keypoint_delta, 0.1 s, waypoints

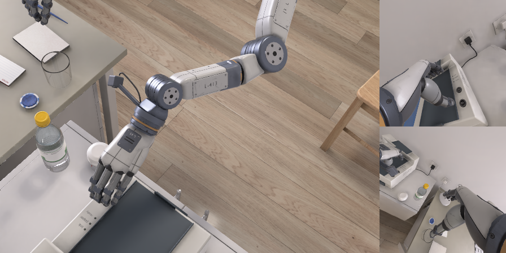R -210 693 722, 0 100 0, -60 0 -80, 96, tips 15 -12 123, 21 106 124, 4 106 125, -13 107 122, -28 104 102. L -94 879 406, -18 94 -28, 52 33 79, 81, tips 15 1 125, 21 -95 125, 4 -95 125, -12 -96 122, -27 -94 107. Camera 1077, 7 85 53, 100 -8 0

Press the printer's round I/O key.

L492519498489498488497493496t500500500i500501500m500500500r500500500l499498500
